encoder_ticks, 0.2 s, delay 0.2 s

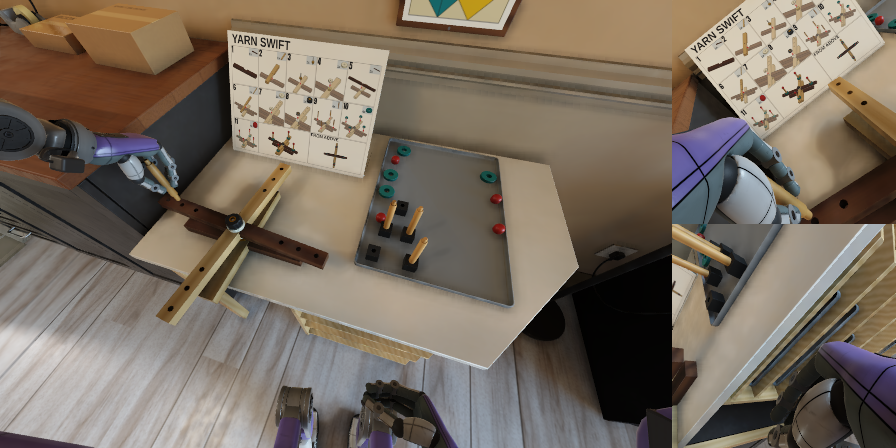R joints -32 37 -18 133 -147 4 -96, 171 -53 12, 23 96 -15, 70 -27 -66, 4, tips 15 37 125, 21 56 125, 4 56 125, -12 57 122. L joints 128 91 -106 110 83 -43 6, 481 398 134, 0 0 -100, -97 26 0, 7, tips 15 -35 124, 24 -56 125, 6 -56 125, -10 -42 58. Torso joints 325. Base. Head 7 56. Camera 184 8 493, 55 7 -83, 12 -99 0
1682,2468,1842,3560,372,2099,955,4,15,37,125,21,56,125,4,56,125,-12,57,122,3500,3081,846,3295,2987,1560,2115,7,15,-35,124,24,-56,125,6,-56,125,-10,-42,58,325,0,0,2048,2125,2687

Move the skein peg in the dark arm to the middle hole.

1682,2468,1842,3560,372,2099,955,4,16,38,124,21,56,125,4,57,125,-12,57,122,3476,3073,833,3283,2975,1597,2116,0,17,-40,122,23,-51,125,6,-56,124,-10,-42,59,325,0,0,2048,2126,2687
